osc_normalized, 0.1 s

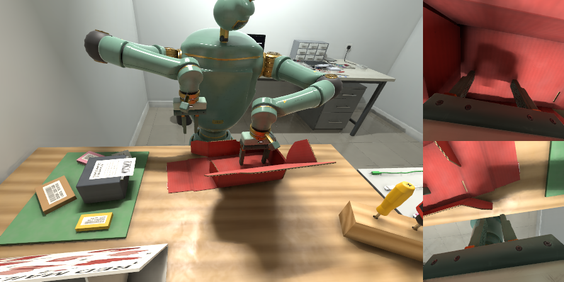R 437 -146 104, 1 1 -100, 6 -100 -1, 30. L 521 88 15, 1 0 -100, 5 -100 0, 79. Base. Camera 1044 -144 498, -80 11 -59, 9 99 5

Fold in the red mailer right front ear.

[-0.029, -0.001, -0.105, 0.000, 0.000, 0.000, 0.46, 0.000, 0.000, 0.000, 0.000, 0.000, 0.000, -0.46, 0.000, 0.000, 0.000]
